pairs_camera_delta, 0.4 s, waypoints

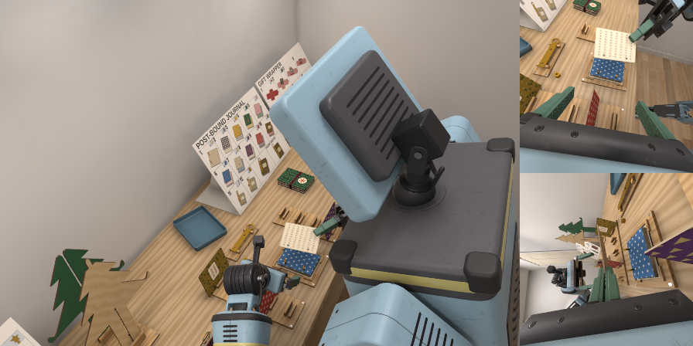R 171 175 1251, -86 49 -14, 16 53 84, 1. L 42 265 1131, 38 14 92, 89 24 -40, 110. Base. Camera 1056, -7 -77 -64

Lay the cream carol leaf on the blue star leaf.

R: position x=-2 y=+37 z=+15 rotation rx=-8.9 ry=+9.9 rz=+4.8 grip=-1 | L: position x=+0 y=+0 z=+0 | base forward=+0 left=+0 turn_left=+0.0
